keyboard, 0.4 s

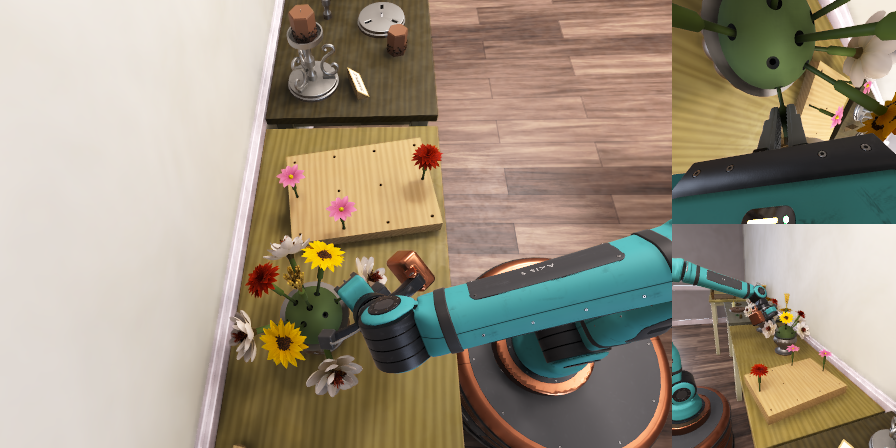R -35 732 215, -31 81 50, -56 -58 60, 10. Base. Camera 888, -8 89 44, 100 9 0

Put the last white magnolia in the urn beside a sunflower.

> a1 z16
